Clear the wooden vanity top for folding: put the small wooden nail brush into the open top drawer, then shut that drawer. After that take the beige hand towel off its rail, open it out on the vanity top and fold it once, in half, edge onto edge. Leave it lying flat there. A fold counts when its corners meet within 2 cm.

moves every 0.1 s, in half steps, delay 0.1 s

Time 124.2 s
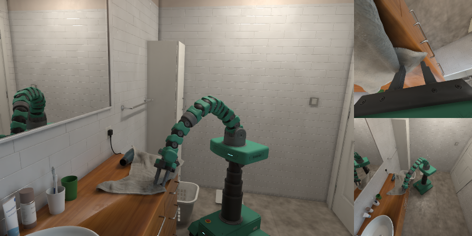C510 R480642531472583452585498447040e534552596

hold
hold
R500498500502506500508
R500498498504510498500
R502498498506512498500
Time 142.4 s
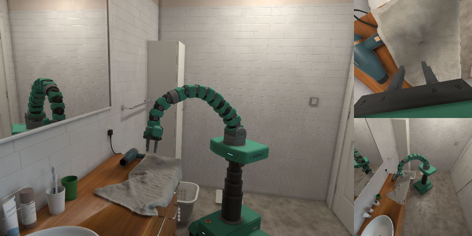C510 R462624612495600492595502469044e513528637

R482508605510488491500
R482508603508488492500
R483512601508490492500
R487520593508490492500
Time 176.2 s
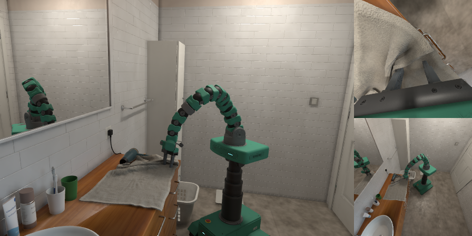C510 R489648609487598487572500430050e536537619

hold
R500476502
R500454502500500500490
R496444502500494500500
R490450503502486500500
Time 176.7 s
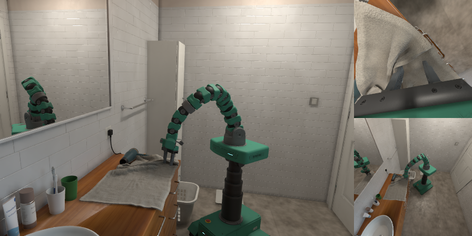C510 R489644610487598487572500430050e538534620

R482468503504478500500
R476484503506470502500
R476492505506466502500
R478492503506464502500
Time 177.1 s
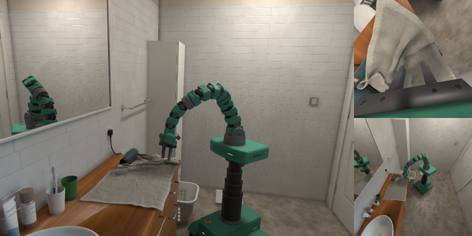C510 R485636610489599489584503446040e535531622

R476492503506466502500
R474492503506466502500
R474490505504466502500
R476490505504466502500
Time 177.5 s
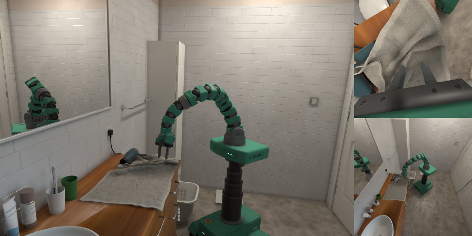C510 R479635611491599491595506471040e530532625

R476492505506466502500
R476492503506466502500
R474492503506466504500
R476492505506466502500
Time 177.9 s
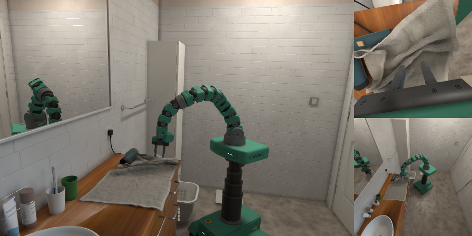C510 R474634612492599494600508497040e526533627

R476492503504466502500
R474490505504466502500
R474492505504466502500e481516519
R474494503504466502500
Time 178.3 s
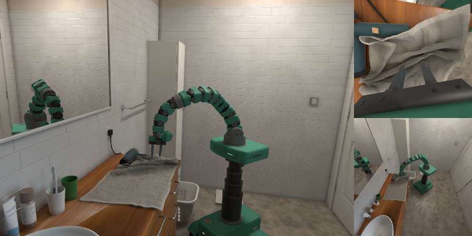C510 R468632613493600496597508524040e521535631

R478500505504466502500
R474500505502464502500
R474500505502464502500
R476500505502466502500
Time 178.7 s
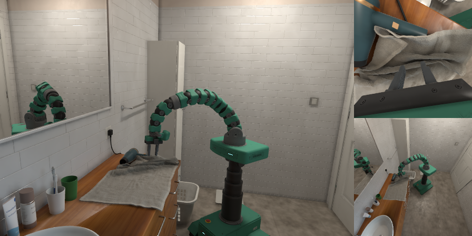C510 R462633613493600497587507549040e516539635

R478500503502466500500
R478502507502466500500
R476502505502466502500
R478500503502466502500
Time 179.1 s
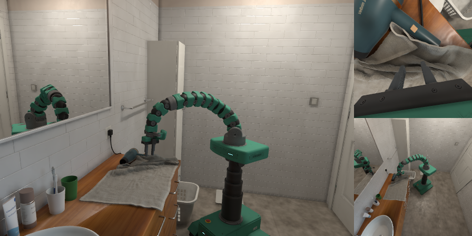C510 R458634614494600497573506568040e512542638

R480504507502466500500
R478502507502464502500
R476500505502464502500
R476500503502466500500
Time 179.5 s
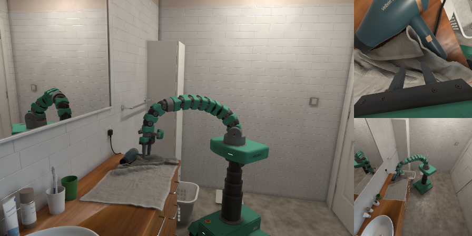C510 R452634615494600498548505587040e505549644

R478502507502466500500
R476500505502466502500
R478504507502468502500
R476502505502468502500
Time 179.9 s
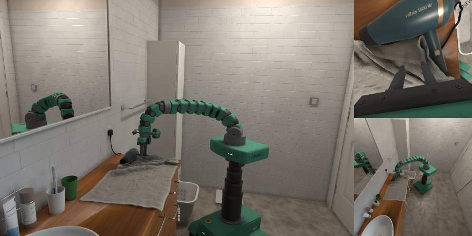C510 R447635616495600498524503597040e500557648

R484502507502474500500
R488500503502482500500
R494498502
hold
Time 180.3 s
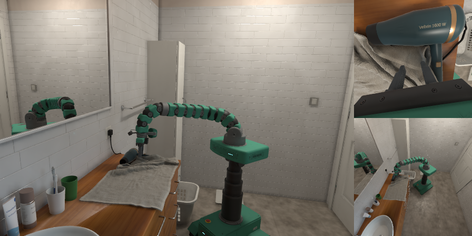C510 R443636617496600499506502600040e497561649

hold
hold
hold
R502502500
R504506500
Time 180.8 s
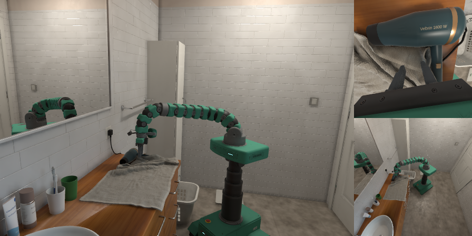C510 R443636617496600499506502600040e497561649

R504508500
R504508500
R504508500
R506508500
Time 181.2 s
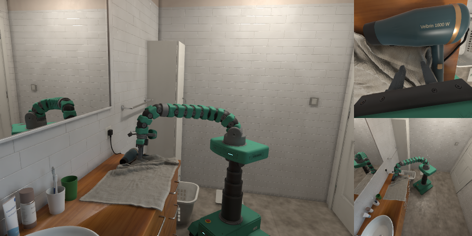C510 R444638617496600499506502600040e497562648

R506508500
R504508500
R504508500
R502506498
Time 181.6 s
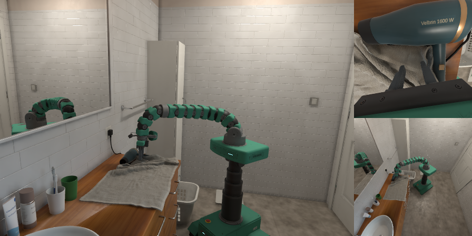C510 R445641617496600499507502600040e498563648

R502506500
R500506500
R500506500
R500506500
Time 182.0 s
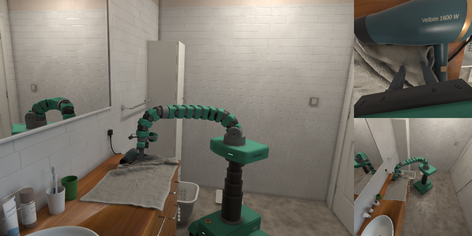C510 R445643616496600499507502600040e497564648

R502506500
R500506500
R500508500
R500508502
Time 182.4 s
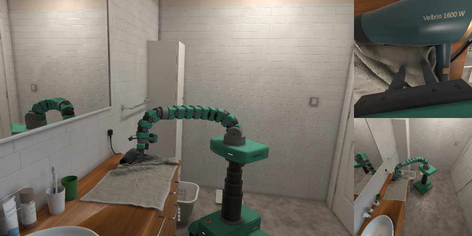C510 R445645616496600499506502600040e497566648

R502506500
R500506500
R500506500
R502506502
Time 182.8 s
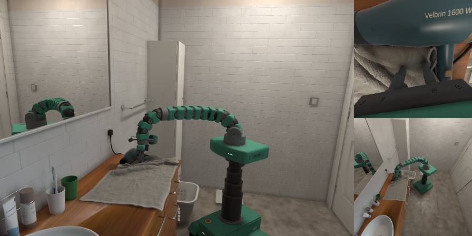C510 R444648616496600499506502600040e497567648

R502508502
R500496500
R502494500
hold
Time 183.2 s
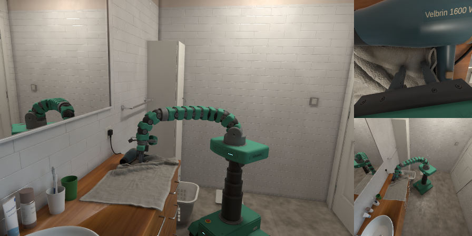C510 R444648616496600499506501600040e497567648

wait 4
R502500502
hold
hold
R500500500500500500490
R500502500500500500490
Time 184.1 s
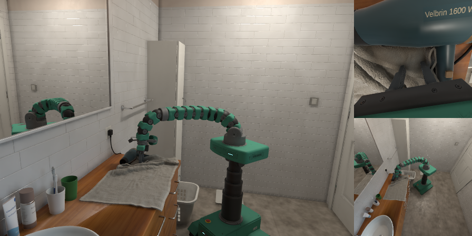C510 R445648616496600499506502600040e497567648

R502502502500500500490
R502500502500500500490
R502500500500500500490
R502502500500500500490
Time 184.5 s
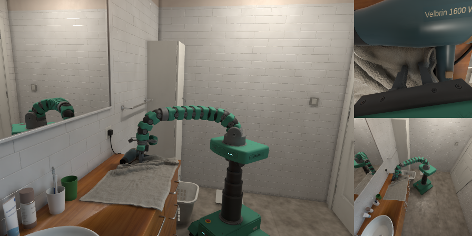C510 R445648616495600499506502600030e497567648

R502502500498500500490
R500500502500500500490
R500502502500500500491
R502504502500500500494
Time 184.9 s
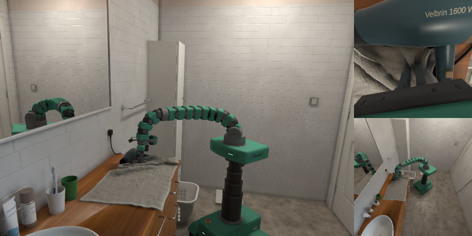C510 R445648616495600499506502600010e497567648

R502502502500500500495
R502502502500500498495
R502502502500500498495
hold
